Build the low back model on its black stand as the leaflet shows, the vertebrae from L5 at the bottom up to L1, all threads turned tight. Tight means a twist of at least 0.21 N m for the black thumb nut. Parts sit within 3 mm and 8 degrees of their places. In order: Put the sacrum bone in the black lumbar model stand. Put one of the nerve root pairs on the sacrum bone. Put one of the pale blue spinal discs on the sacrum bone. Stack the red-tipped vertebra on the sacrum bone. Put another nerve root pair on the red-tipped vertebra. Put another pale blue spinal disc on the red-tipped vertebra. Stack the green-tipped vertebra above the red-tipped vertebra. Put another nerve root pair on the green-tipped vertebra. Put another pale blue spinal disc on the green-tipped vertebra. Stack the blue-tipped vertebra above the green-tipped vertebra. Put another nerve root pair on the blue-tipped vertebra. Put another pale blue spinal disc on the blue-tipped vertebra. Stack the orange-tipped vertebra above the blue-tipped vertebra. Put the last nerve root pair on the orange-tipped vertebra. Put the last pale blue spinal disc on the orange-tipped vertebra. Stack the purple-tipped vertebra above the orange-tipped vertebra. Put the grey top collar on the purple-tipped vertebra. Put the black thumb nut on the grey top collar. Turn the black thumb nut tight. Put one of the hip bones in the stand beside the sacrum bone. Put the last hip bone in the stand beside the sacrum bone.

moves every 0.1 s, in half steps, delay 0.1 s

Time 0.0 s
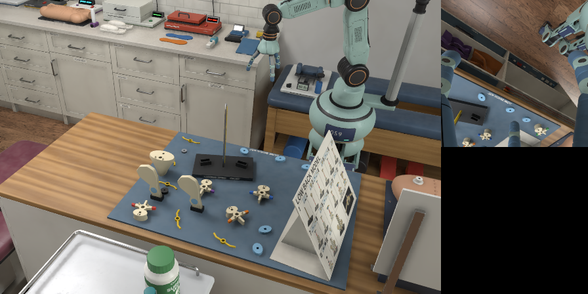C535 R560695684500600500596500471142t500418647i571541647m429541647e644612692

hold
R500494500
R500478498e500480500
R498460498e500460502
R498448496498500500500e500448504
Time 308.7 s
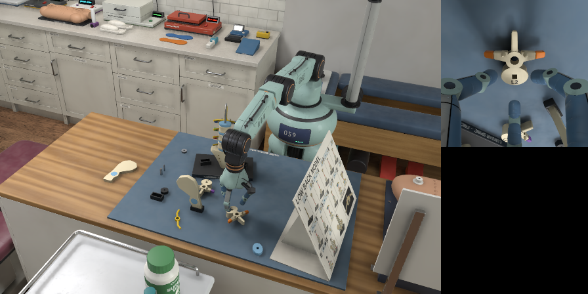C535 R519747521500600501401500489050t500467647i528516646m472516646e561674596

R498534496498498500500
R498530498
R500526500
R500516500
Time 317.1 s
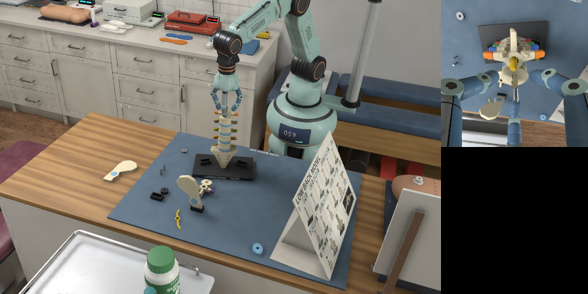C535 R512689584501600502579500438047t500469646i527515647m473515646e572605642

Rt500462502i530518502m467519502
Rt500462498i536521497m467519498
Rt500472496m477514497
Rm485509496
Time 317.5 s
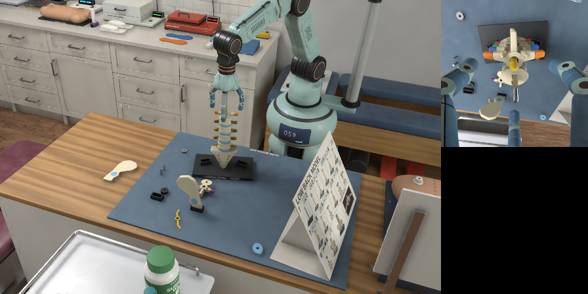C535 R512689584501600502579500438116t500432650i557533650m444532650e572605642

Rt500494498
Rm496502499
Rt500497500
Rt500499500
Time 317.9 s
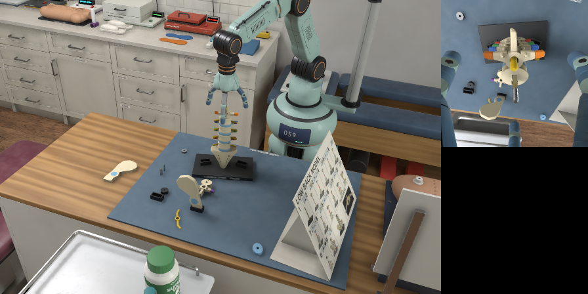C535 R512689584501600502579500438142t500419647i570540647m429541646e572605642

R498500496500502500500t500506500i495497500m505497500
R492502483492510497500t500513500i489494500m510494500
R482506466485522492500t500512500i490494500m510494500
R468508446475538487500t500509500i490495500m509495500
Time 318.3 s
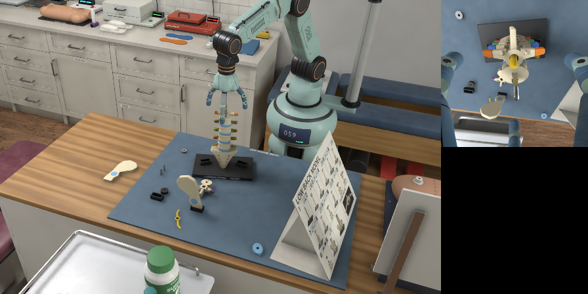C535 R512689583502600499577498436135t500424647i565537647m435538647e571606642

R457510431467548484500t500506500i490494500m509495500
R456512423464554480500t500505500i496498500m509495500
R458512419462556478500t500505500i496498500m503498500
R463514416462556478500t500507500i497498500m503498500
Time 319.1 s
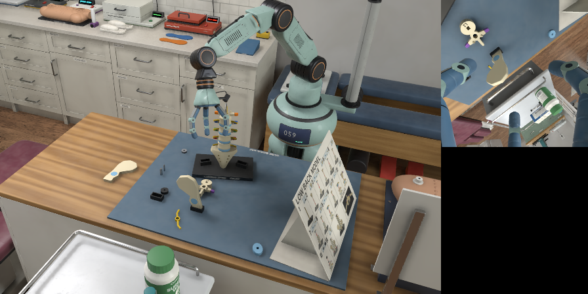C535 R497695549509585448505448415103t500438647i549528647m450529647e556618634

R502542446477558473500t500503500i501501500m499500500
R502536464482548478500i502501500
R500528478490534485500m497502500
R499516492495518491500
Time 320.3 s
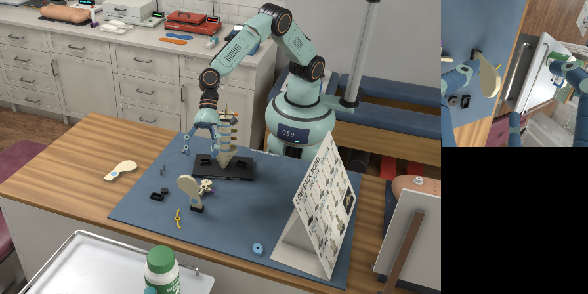C535 R494705537497573432455438436101t500441647i550529647m450529647e554620632

B496472500
B497476500
B498483499
B499492499
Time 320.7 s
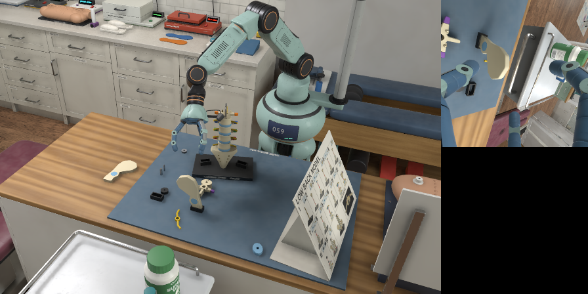C535 R483705543497573432454438436101t500441647i550529647m450529647e544620637

hold
hold
hold
hold
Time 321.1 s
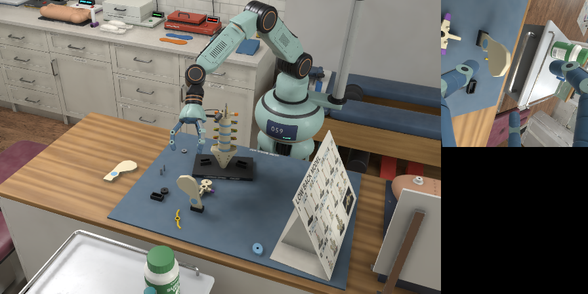C535 R483705544497573432454438436101t500441647i550529647m450529647e542620638

hold
hold
hold
R502522498
R502546496
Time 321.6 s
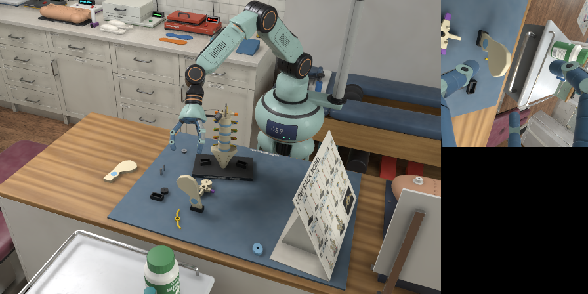C535 R483705544497573432454438436101t500441647i550529647m450529647e542620638

R505572494500498500500
R507586495
R506580499
R504556500
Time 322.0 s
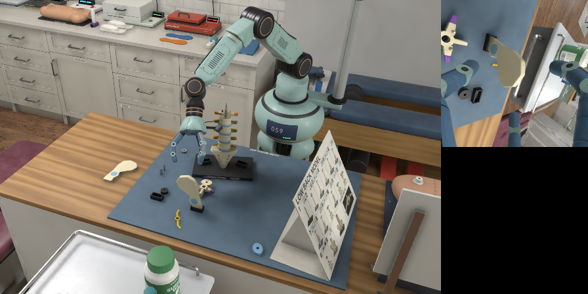C535 R484719543498573432455438435101t500441647i550529647m450529647e539626635

R504528502
R502510502
hold
hold
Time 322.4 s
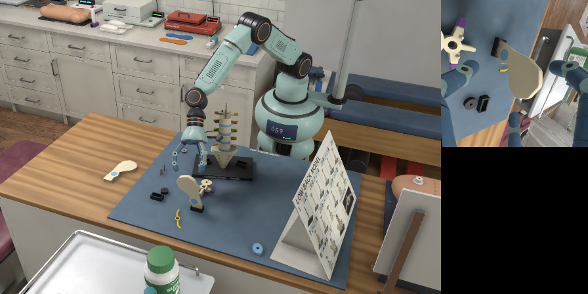C535 R484727543498573432455438436101t500441647i550529647m450529647e538629633

R495514489499500494500
R492526481495500487500
R491532475495500487500
R493530475497498490500
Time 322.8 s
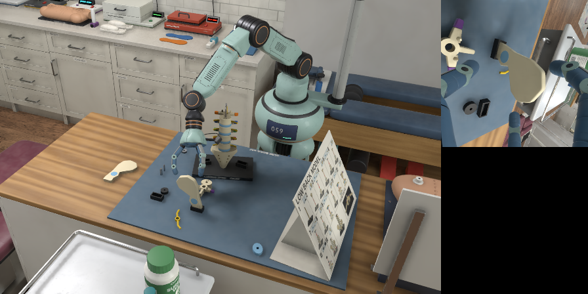C535 R484730541501572431452440436101t500441647i550529647m450529647e535633631

R498526478
R502520482498500498500
R501512488
hold
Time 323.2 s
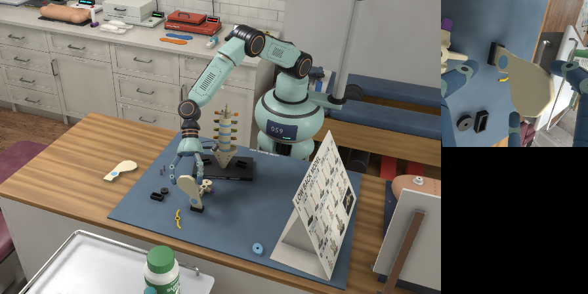C535 R483735536505571430450441437101t500441647i550529647m450529647e532640628

hold
Rt500507500i496497500m504498500
Rt500513500i490494500m510495500
Ri490494500m510495500
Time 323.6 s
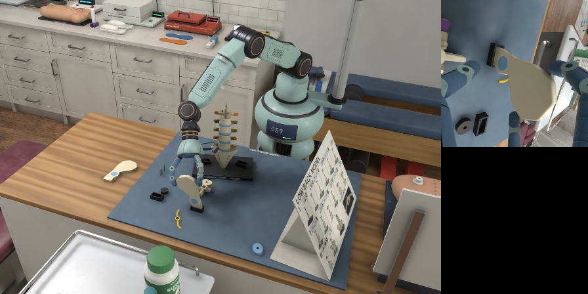C535 R483736536505571430450441437095t500445647i548528647m451528647e532641628

Ri490495498m510494498
Rt500504500i501501500m499500500
Rt500501500i497499500m502499500
Rt500507498i489495499m511495499
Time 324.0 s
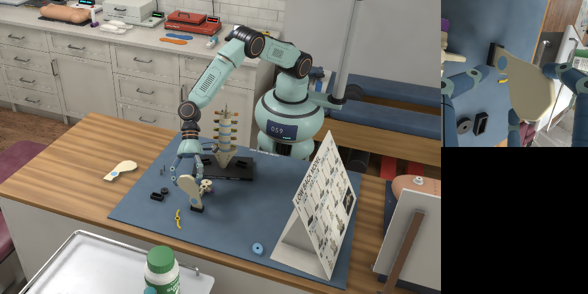C535 R483736536505571429450441437081t500455647i544524646m456524647e532641628

Rt500514497i479489496m521489496
Rt500519495i472485493m528485493
Rt500513496
Rt500505499i474491494m525490494
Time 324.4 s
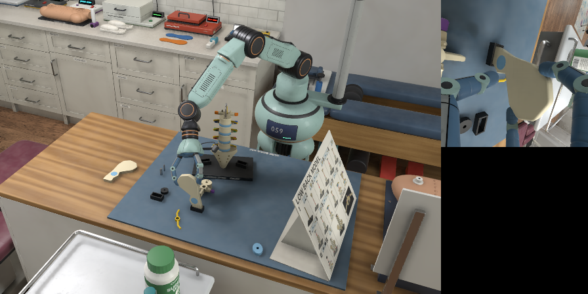C535 R483735536505571429450441437064t500471643i542518646m458518646e532641628

Rt500484503i496502499m504502499
Ri495503499
Ri493503498m506502498
Rt500496500i491502498m508502498
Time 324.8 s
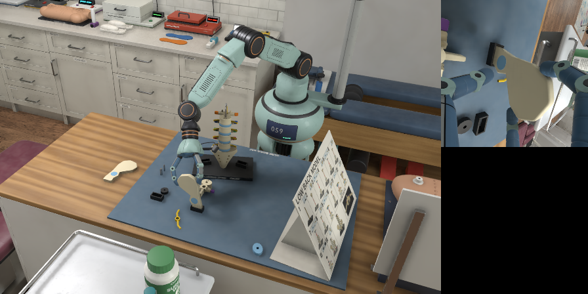C535 R483736536505571429450441437075t500459645i543520645m458521646e532641628

Ri490502498m509501498
Ri488502499m510501499
Ri487501499m512500499
Ri487501499m513499499
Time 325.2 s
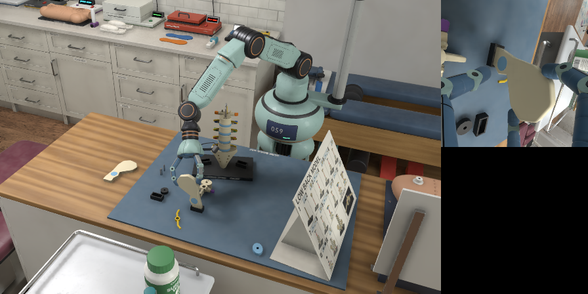C535 R483736536505571430450441437077t500457645i542523645m457523645e532641628

Ri486500499m514498499
R500496500i485499498m515498498
R500488502i484498498m516498498
R498480502i483498498m517497498
R498476502i482497498m518497497
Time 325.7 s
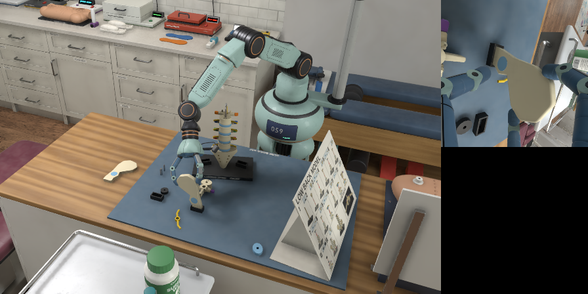C535 R483735536505571430450441437077t500457645i542524645m457523645e532640628

R498472500i481497498m519496497
R498466500i480497497m520496497
R504460498502496502500i480497497m522496497
R535460492507480507500i479496496m523496496
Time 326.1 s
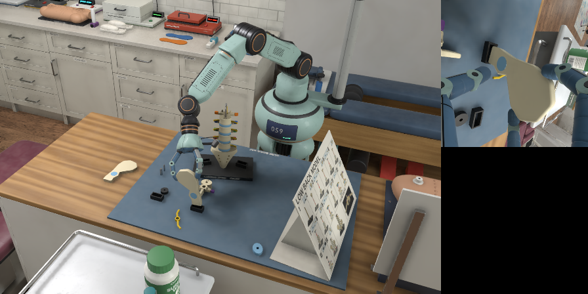C535 R483729536505571430450441437077t500457645i541523645m457523645e533637629

R570468485517460514500i478496496m524496496
R596482486528442523500i477496496m525495495
R609496494537428532500i476496495m525495495
R600500507544424539500i475496495m526495495
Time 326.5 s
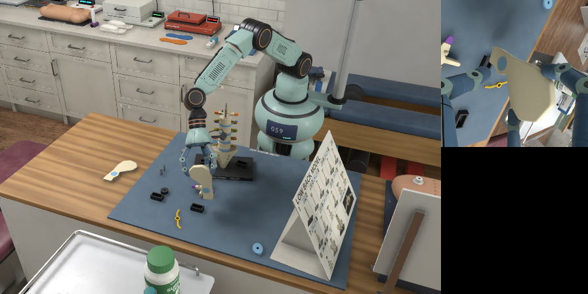C535 R496723534515579441475445420076t500457645i542523645m458523645e539633627

R580498519550426544500i474495494m527495494
R549500529555432550500m528495494
R524502539556436560500i473495494m529494493
R500506536553440566500i472495493
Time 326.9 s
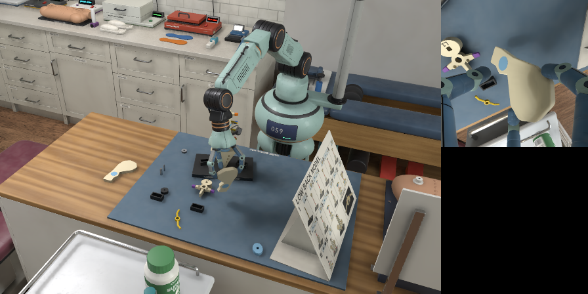C535 R513723538508598481536479409076t500457645i542523645m458522645e551632620

R487508531549442570500i471495493m530494492
R484514516543438571500i470494492m531494492
R492518501537432568500i469494492m532494492
R512528483532424562500m532494491
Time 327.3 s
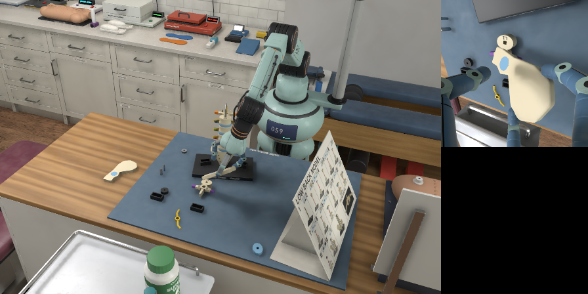C535 R509725546461592508569535436076t500457645i542523645m458522645e563631614

R531538471529418551500i468494491m533494491
R556548464528414541500i467493491m534493491
R574552464525416531500i466493490m534493490
R571544472520432520500m535493490
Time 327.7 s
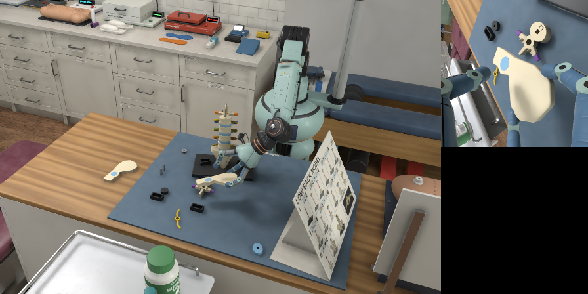C535 R514731539428569491570571492076t500457645i542522645m459522645e574632610

R556534484513454511500i465493489m536493489
R531520493508476505500i464493489m537493489
R512508497i463492488m537493488
Rm538492488
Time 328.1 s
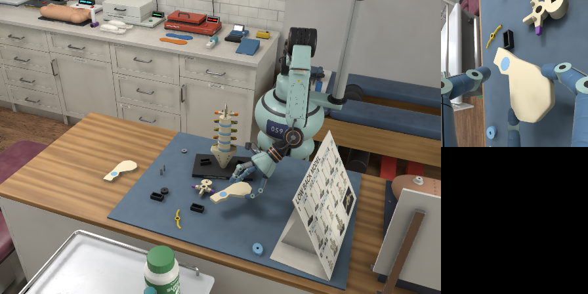C535 R526738535428564471559577524076t500457645i542522645m459522645e579633609

Ri462492488
Ri461492487m539492487
R500502502m540492487
R500520502i460492486m541492486
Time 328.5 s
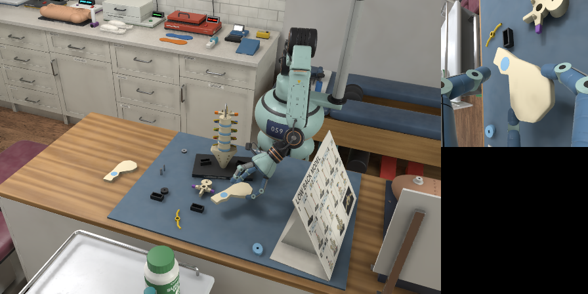C535 R527739534429564471559577524076t500457645i541522645m459522645e579633609

R502540504500498500500
R504550504i459491486m542491485
R504552504i458491485
R504544502m543491485
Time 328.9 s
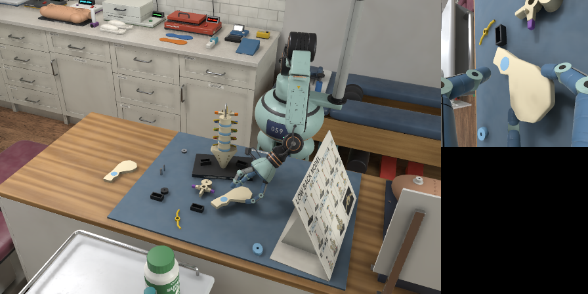C535 R527746535429564471559577525075t500457645i541522645m459522645e579637606

R502530500i457491485
R500516500m544492485
Rt500494502i460494489m540495489
R500500502t500487502i465498493m535499493
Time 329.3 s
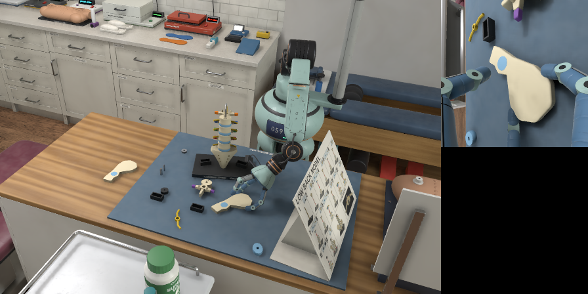C535 R527753535429564471559577525075t500457645i541522645m459522645e579642604

Ri466499494m534500494
Rt500493500i467499494m533499494
Ri468499494m532499494
R500502500500500498500i469499494m531499494
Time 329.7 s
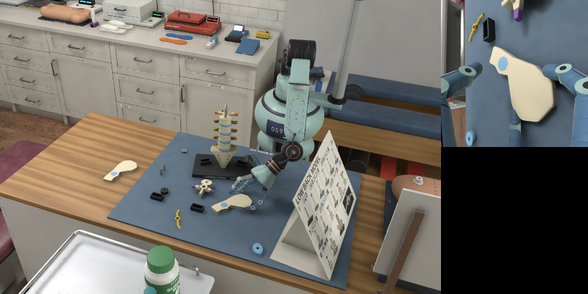C535 R527753536429564471559577525086t500445647i542525647m458525647e578642604

Ri470499495m530499495
Ri471500495m529499495
Ri472500495m527500495
Ri474501496m526500496
Ri475501496m525501496
Ri476502496m524501496
Ri477502496m523501496
Ri478502497m521502497
Ri480503497m520502497
Ri481503497m519502497
Ri482504497m518503498
Ri483504497m517503498
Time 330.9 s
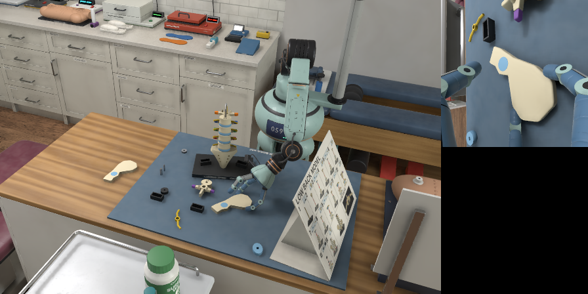C535 R527752535429564471559577524088t500444647i542526647m458527647e578641604

R502504500i484504498m516503498
R502504500500500500500i485504498m514503498
Ri486504498m513503498
Ri487505499m512503499
Ri489505499m511504499
Ri490505499m510504499
Ri491505499m508504499
Ri492506499m507504499
Ri493506499m506504500
Ri494506500m505504500
Ri495506500m504504500
Ri496506500m503504500
Ri497506500m502504500
Ri498506500m501504500
Ri499507500m500505500
Ri500507500m499505500
Ri501507500m498505500
Ri502507500m497505500
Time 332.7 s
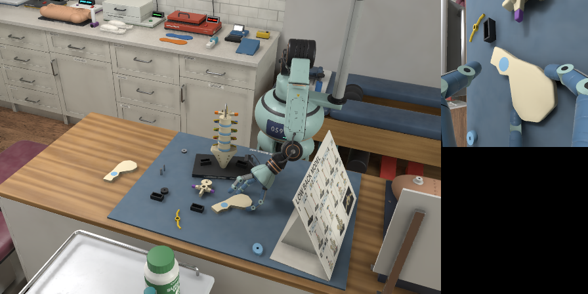C535 R527752535429564471559577524090t500444647i543527647m456528646e578641604

Ri503507500
Ri504507500m496505500
Ri505507500m495505500
Ri506507500m494505500
Ri507507500m494505500
Rm493505500
Ri508508499m493505500
Ri509508499m492505500
Ri509508499
Ri509508499m492505500
Ri509508499m493505499
Rm493505499
R504504502i509507499
R519490508
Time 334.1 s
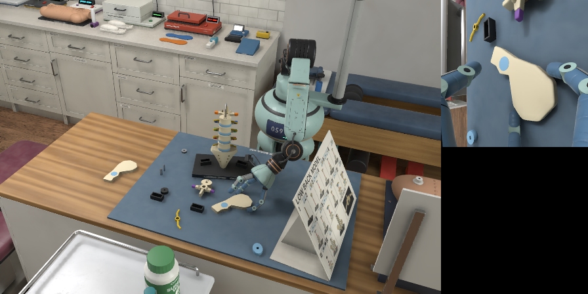C535 R527752535429564470559577524095t500444647i547528646m451528647e578641604

R536472516
R544460519i503503500m501500500
R542460519i496496501m504497501
R525476511i494494501m505496501
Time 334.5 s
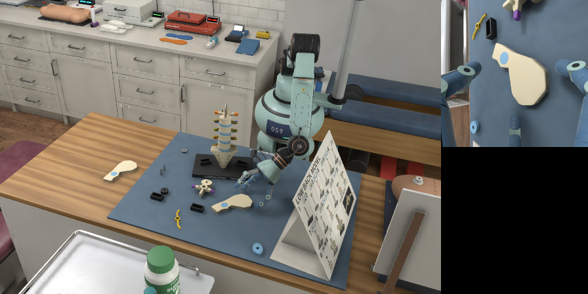C535 R534747538429564470559577524106t500444647i555534646m447532646e582636607

Rm504497500
Ri497497500
hold
hold
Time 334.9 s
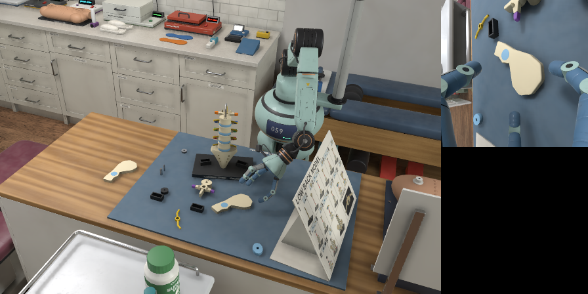C535 R537744540429564470559577525097t500444647i549529647m452528647e584633608

Rt500496501i503502501m496502501
Rt500488502i510506502m489506502
Rt500483501i517510501m482510501
Rt500481499i518510499m482510499
Rm488507498
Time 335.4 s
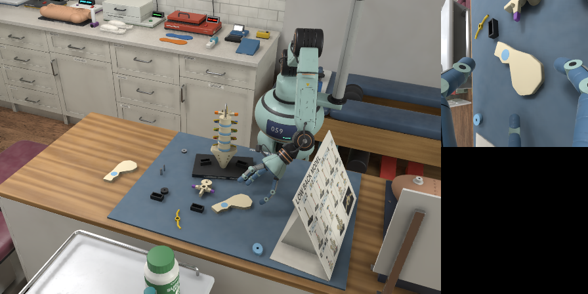C535 R537744540429564471559577524120t500432649i559534648m441534648e584633608

Rt500490499
Rt500495499
Rt500499500
R500500500498502500500t500507500i495497500m505497500
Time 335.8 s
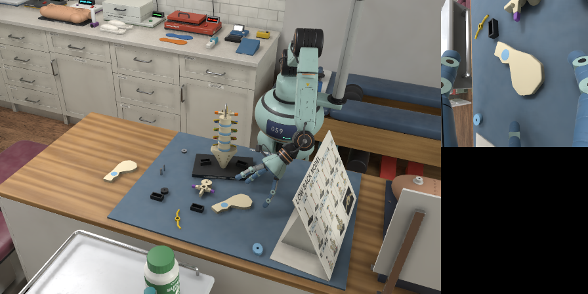C535 R537744540429564471559577524142t500417647i571540647m429541647e584633608

R494498501492510495500t500513500i490494500m511494500
R486494502485522490500i490495500m510494500
R475488505475538487500t500509499i491495499m510495499
R471486509468550482500t500506500i491495500m510494500
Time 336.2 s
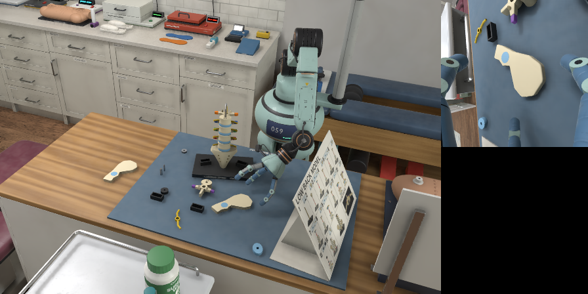C535 R535743540429565473564576515126t500429647i561535647m439535647e583633609

R469484509462556480500t500505500i490494500m510494500
R469486511460560480500t500506500i490494500m511494500
R473486509462562480500t500507500i490494500m510494500
R475486507460562480500t500508500i490494500m510494500
